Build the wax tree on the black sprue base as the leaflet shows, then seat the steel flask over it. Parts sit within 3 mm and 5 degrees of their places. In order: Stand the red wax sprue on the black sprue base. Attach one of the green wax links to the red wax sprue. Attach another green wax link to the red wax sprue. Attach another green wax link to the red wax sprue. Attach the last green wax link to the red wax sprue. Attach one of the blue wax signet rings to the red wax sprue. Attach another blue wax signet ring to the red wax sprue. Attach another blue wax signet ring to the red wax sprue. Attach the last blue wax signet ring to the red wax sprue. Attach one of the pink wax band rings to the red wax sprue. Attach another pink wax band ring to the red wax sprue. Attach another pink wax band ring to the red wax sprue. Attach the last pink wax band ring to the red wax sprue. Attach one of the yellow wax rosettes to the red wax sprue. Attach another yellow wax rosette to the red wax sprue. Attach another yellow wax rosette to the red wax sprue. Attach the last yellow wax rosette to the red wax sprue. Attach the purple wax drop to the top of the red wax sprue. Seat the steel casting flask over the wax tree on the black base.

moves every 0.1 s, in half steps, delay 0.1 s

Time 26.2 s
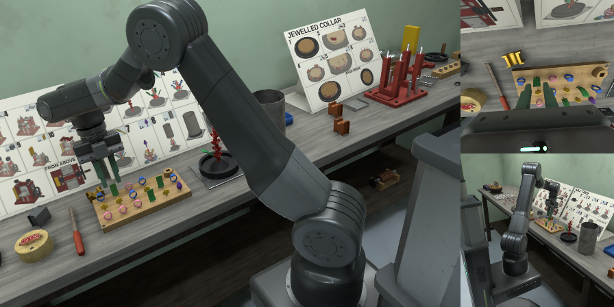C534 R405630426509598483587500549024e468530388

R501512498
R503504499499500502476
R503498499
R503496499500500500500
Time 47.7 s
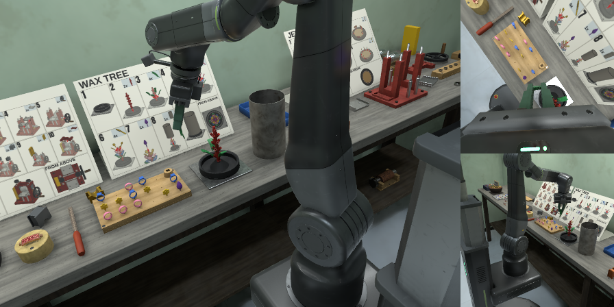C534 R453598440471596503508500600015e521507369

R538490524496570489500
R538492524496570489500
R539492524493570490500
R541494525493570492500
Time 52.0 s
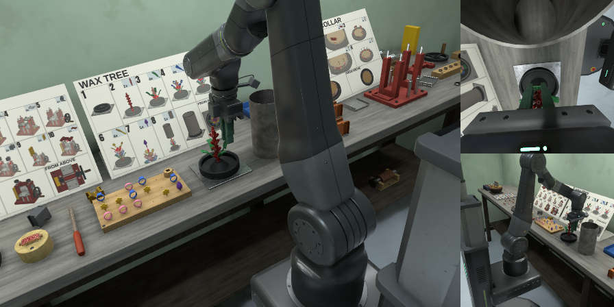C534 R482623457495600498548501412015e512511388

hold
R498508495497500503500
R501502498496500505500
R503496499495498506500
R506492501497498507500
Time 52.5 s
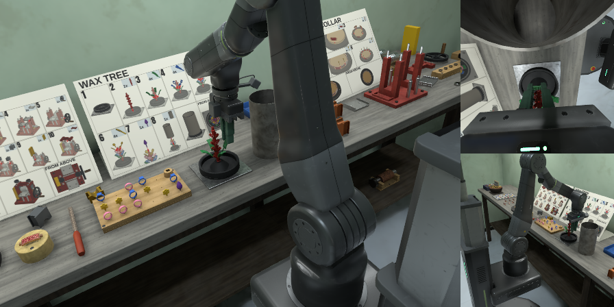C534 R482623457493600497548500412015e512511388

R506492501
hold
hold
hold
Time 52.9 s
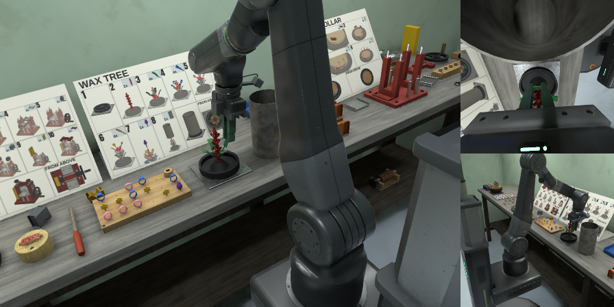C534 R483622457490599495548501413015e513511388

R501500498499500502500
R498502499
R496506498499500502500
R495506496
R496506494
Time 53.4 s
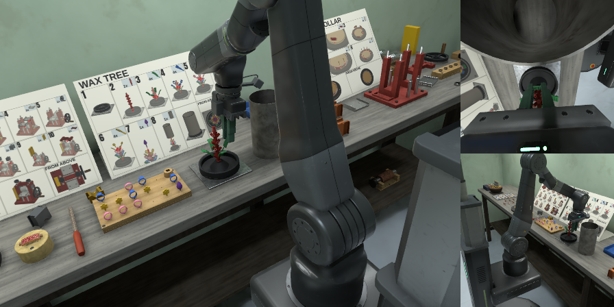C534 R482623457489599495548501412015e513511388

R495506496
R497508497
R497506497
hold
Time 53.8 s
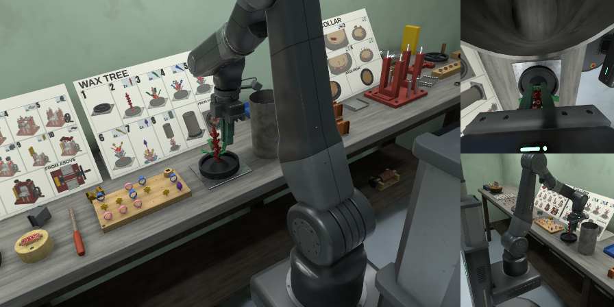C534 R481624456489599495548501413015e512511389

hold
hold
R501500498500500500510
R501500498500500500509
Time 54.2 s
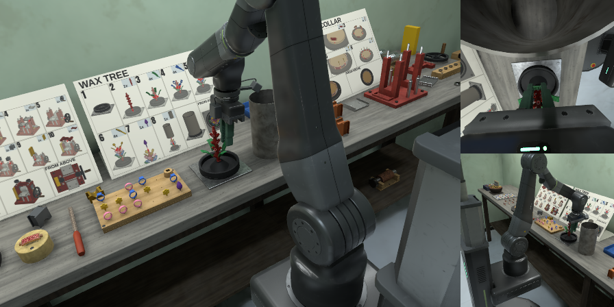C534 R481625456489599495548501413015e512511389

hold
hold
R507492503
R518476508
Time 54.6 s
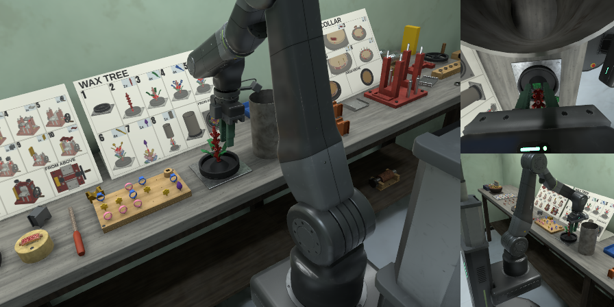C534 R481625456489599495548501413025e512511389

R525464507501496498500
R526458501502486495500
R518468480506476492494
R504488453510464487500
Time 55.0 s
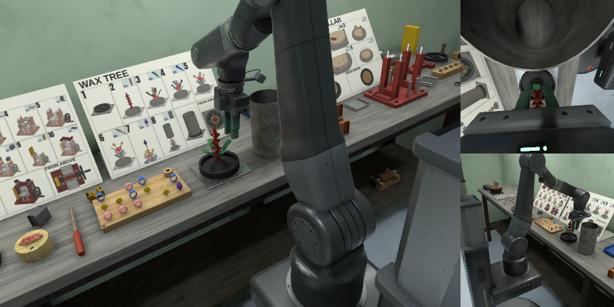C534 R485618457491599495552500415024e515510386

R487504432514454484500
R475510429516448483500
R464510438519446482500
R452510450522442486500
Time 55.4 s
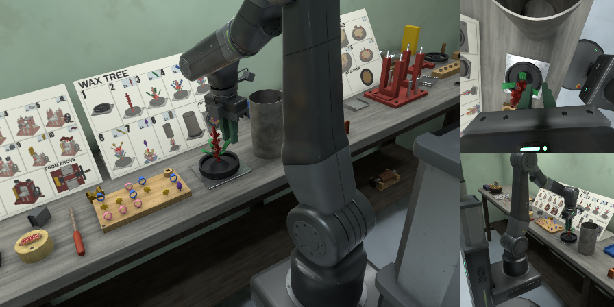C534 R483618446502600504576501435019e518508375

R440512462523440488500
R435512473526440490500
R430510484527440494500
R427508491528438497500
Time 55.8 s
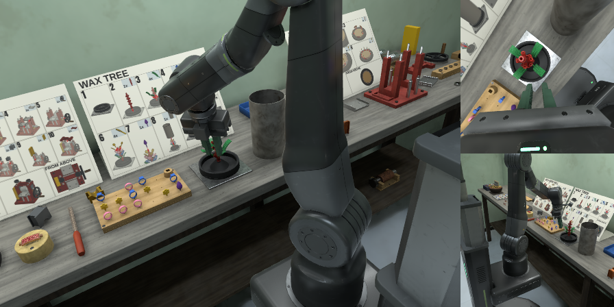C534 R471620437506597524597500474019e517507370

R423508496528438502500
R419510499527438503500
R421512499525444507500
R426514499523452508500
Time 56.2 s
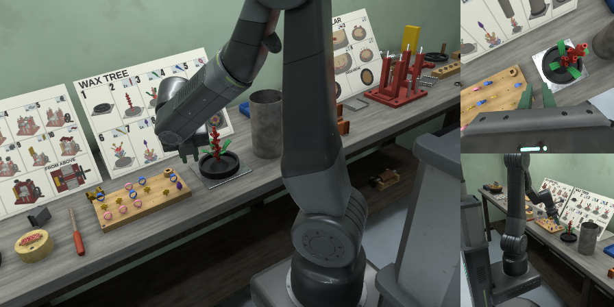C534 R455622436492590543598500520019e513508369

R445520499516462507500
R471530500510474507500
R493530501505488504500
R502516501501496503500
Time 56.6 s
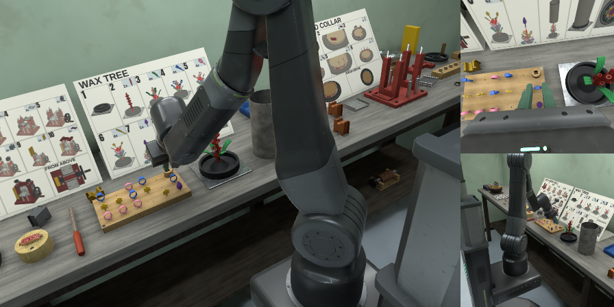C534 R443627435475583549588499547019e507509373

hold
hold
hold
hold
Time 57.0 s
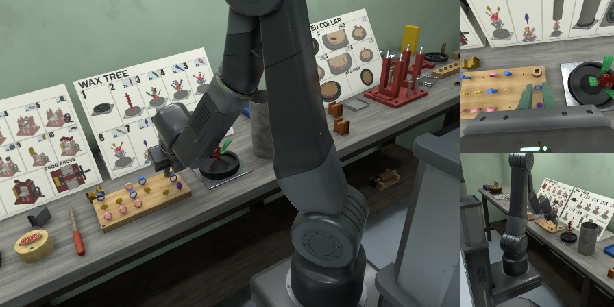C534 R443629435473583549587500548019e506510374

hold
R501500503
hold
R502500501
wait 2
R500516500
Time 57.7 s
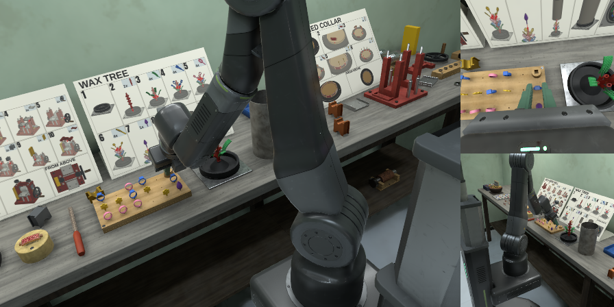C534 R443629435473583549588500548019e506510374

R500530500
R502524501497498501500
R503508499497498501481
hold
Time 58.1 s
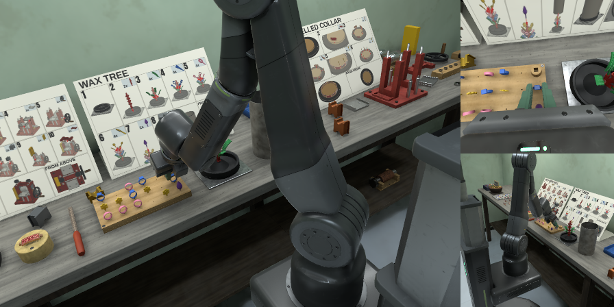C534 R443633435473583548587500549019e503511378

hold
hold
hold
hold
R502496501
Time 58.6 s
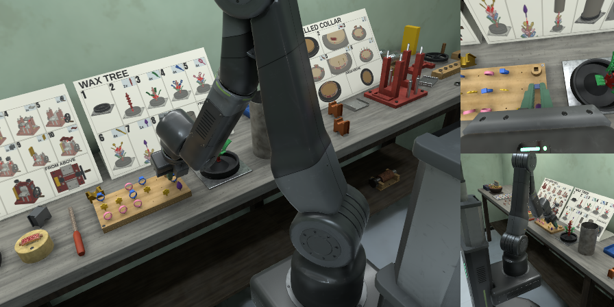C534 R443633435472583548587501549011e503511378

R502480501
R501460503502504501500
R500448504498516499500
R501444503494530495500
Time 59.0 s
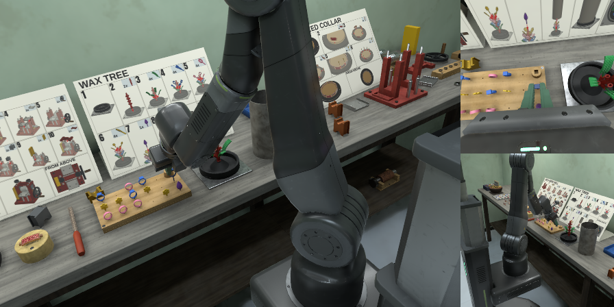C534 R443628436473583549588501547011e505510375

R507452499489538495500
R515460500487540494500
R529468504485548495500
R541474506484556497500
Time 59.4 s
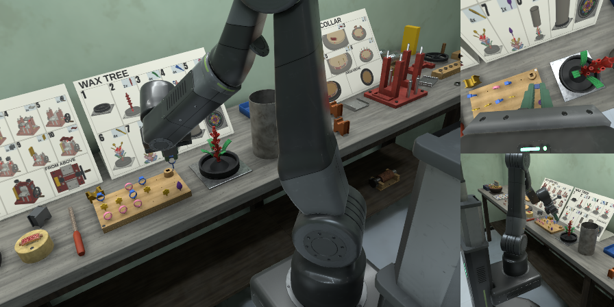C534 R445618436489588547598501521011e510509370

R554480507483564499500
R559486509479568502500
R560490508479570504500
R561494506480572506500
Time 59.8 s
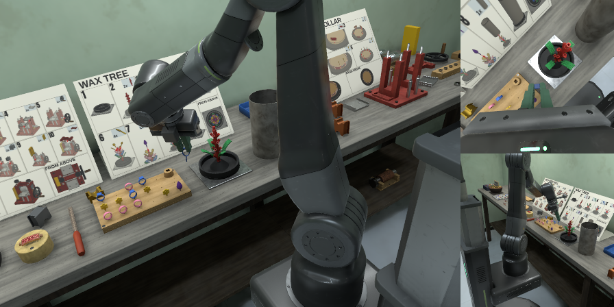C534 R456614438508594534597501474011e511508370

R564496505481572507500
R564498505484570510500
R565498503485570513500
R565498503486570516500
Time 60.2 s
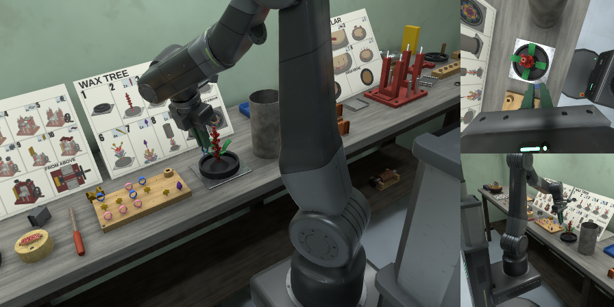C534 R469614438514598515570501429011e514508372

R563498507488570517500
R560498508493566516500
R550496512495558515500
R537494515496548514500
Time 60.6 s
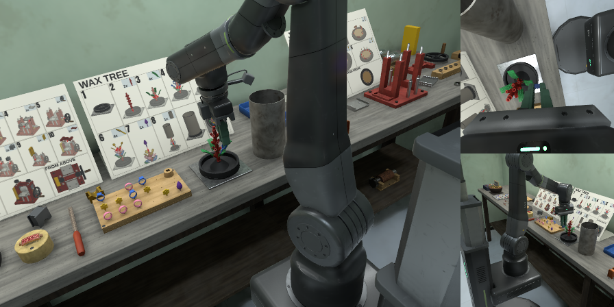C534 R482614440506600502527500404011e519507372

R523496521499542513500
R512496527500540511500
R501498531501540512500
R493502534501540512500
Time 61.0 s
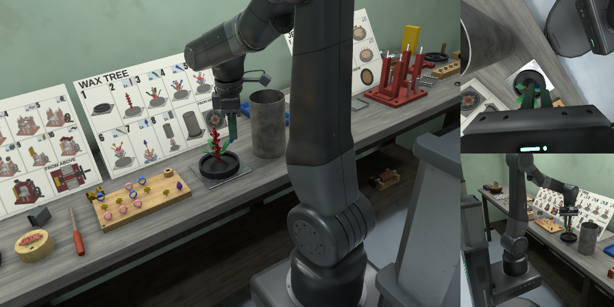C534 R487613445496600500495500400011e522507372

R486512527502534510500
R481522513502524505500
R486520502503514503500
R494508499
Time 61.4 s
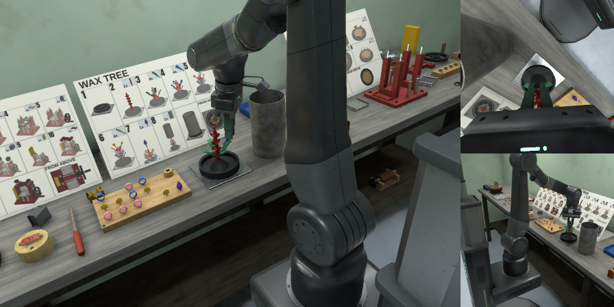C534 R483616450491600502473500404011e519508376

hold
hold
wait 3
R499500497
hold
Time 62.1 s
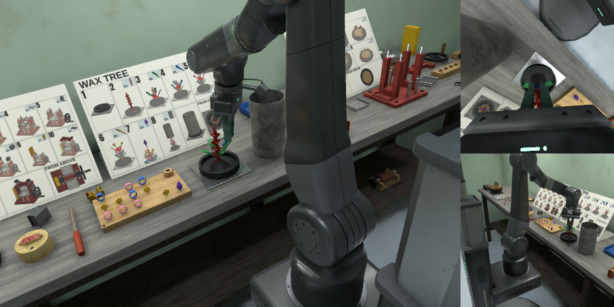C534 R483616450490599503472500404011e519508376

hold
hold
R499500502497500497500
R497502503496500494500
R493506501
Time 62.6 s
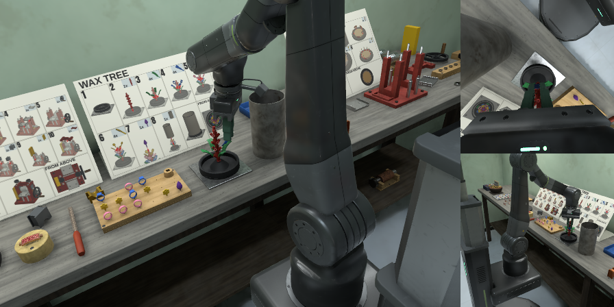C534 R483617450491600503472500404011e519508377

R494508499
R496508500
R496506500
R496506500
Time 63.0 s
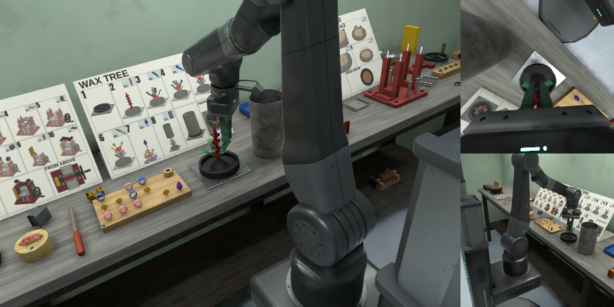C534 R481618450493600501472499404011e517508379

R496506500
hold
hold
hold
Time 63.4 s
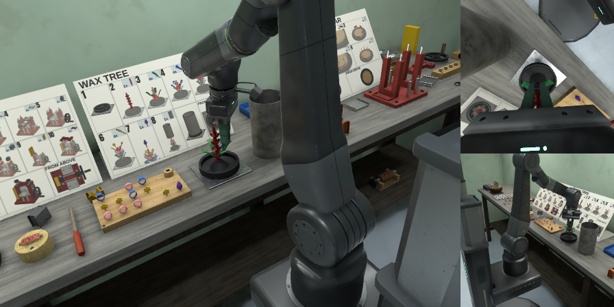C534 R480619450493600502472499404011e516509379

R500500500500498500510
R500500500500498500508
hold
R501500498
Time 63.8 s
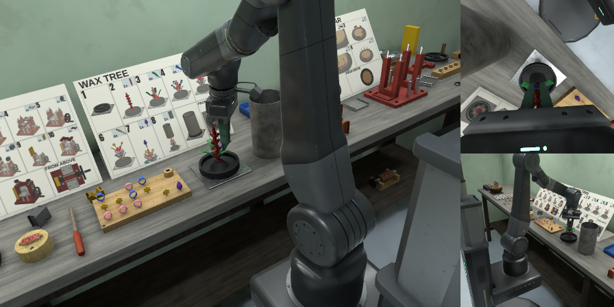C534 R480619450493600501473499404016e516509380

R509492495
R519476491500496500500
R522472479499486502500
R512486464499474502500
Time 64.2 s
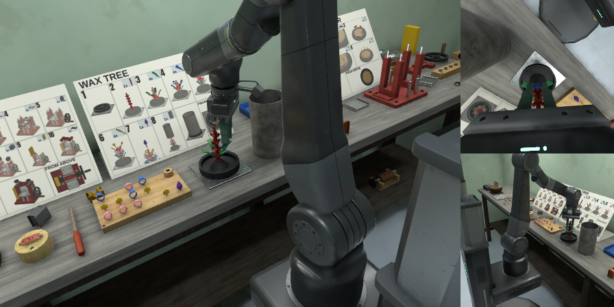C534 R482617450493600501474499403019e518508378

R498502455500466500500
R481512459502462501500
R463514466501454503500
R446514473499444502500
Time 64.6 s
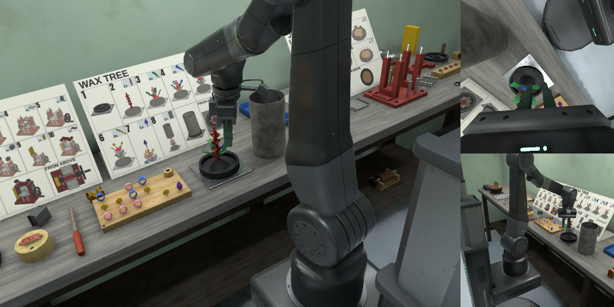C534 R482617441492600500497500400019e521507372

R436510482499436502500
R433508487498434504500
R434508490498432504500
R435508493498432504500
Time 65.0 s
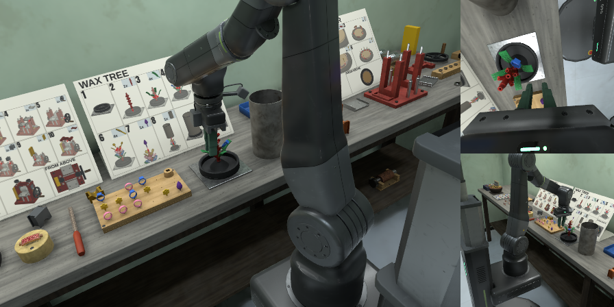C534 R469619437491600496541500409019e516508375

R434506494497432503500
R435504497497430503500
R437504498497430503500
R437506498498432504500
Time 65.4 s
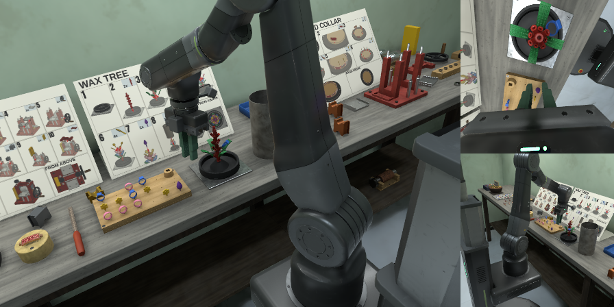C534 R455621436494599490581499441019e506511381

R435506497497432503500
R433504498497432501500
R428506498497430501500
R427508497497430503500
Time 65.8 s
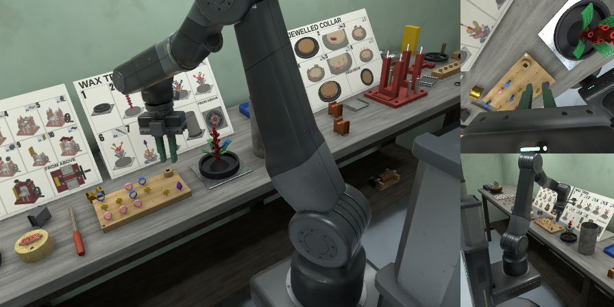C534 R441622436499599485599499488019e495515386

R427510497497436501500
R431510497497444501500
R446518498497456501500
R474528499497470501500
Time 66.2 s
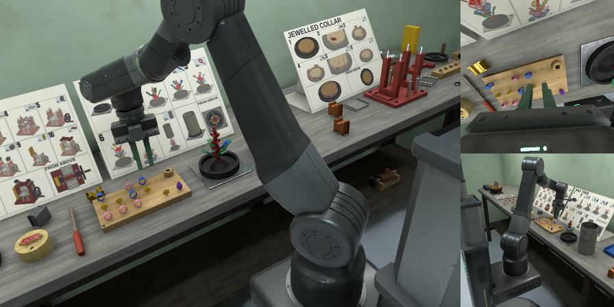C534 R425624435506599484594500535019e482521390

R492526499500484500500
R501512498
R503502499
hold
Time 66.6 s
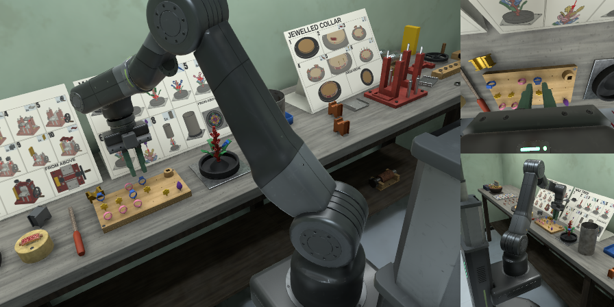C534 R421629435509598485587500548019e477525391

hold
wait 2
R505498498
hold
hold
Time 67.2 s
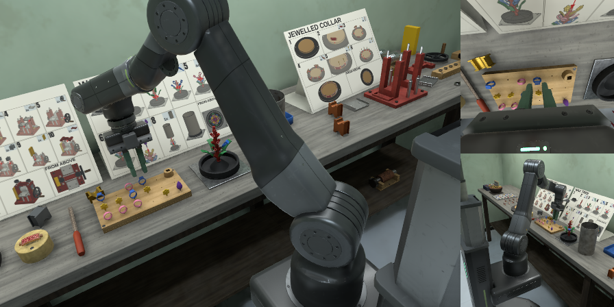C534 R421629435508598485588500548019e477525391

hold
R502514501
R500528500499498502500
R501524498
R503506499502500501481
